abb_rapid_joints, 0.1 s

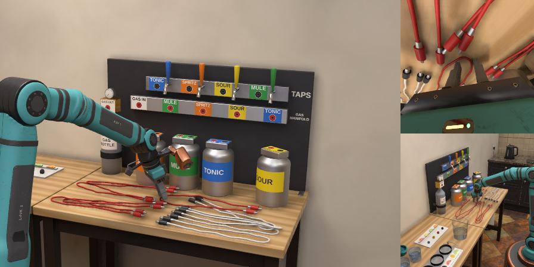R joints 31 5 112 -15 46 41, 615 -383 801, 15 -30 -94, 90 44 0, 30. Camera -1212 -557 1493, 97 2 -24, 3 -100 3
MoveAbsJ [31.1,5.2,112.4,-14.7,46.3,41.2], vmax, fine, tool0;
g_MoveTo 29.6;

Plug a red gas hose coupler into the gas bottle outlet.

MoveAbsJ [31.0,4.5,111.8,-14.4,47.5,40.8], vmax, fine, tool0;
